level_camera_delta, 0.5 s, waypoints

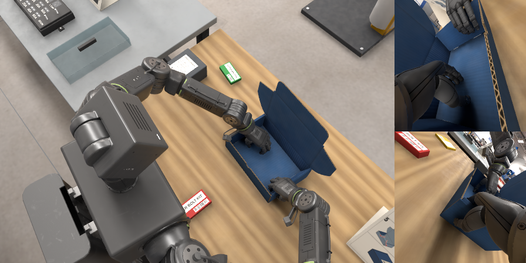R 221 1199 342, -3 100 4, -54 -5 84, 16, tips 14 35 103, 18 64 105, 4 64 104, -11 64 102, -22 64 92. L 162 1219 523, 1 100 0, -89 0 46, 36, tips 12 -15 104, 18 -63 105, 4 -64 105, -10 -63 102, -23 -64 92. Base. Camera 2034, -4 90 44, 100 4 0

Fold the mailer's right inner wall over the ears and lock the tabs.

R503501500501500500485t502529483i499484496m500494498r500496499l499501500 L499515500499500501482t502486498i501494501m500498501r500499500l500499500 B500500500
